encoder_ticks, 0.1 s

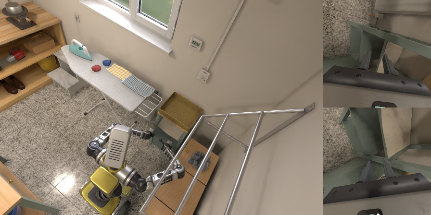R joints 95 39 -125 96 -142 45 1, 588 -202 601, 68 0 -73, 73 0 68, 31. L joints 65 12 -83 81 -155 73 165, 588 5 603, 68 0 -73, 73 0 68, 33. Torso joints 141. Base. Camera -210 -289 2195, 56 20 -80, 54 -82 18
3131,2487,630,3142,432,2557,2054,31,2791,2184,1108,2967,279,2884,3921,33,141,0,0,2048

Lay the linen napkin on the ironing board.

3132,2488,630,3145,430,2558,2055,31,2791,2184,1108,2969,278,2885,3922,33,141,38,0,2048
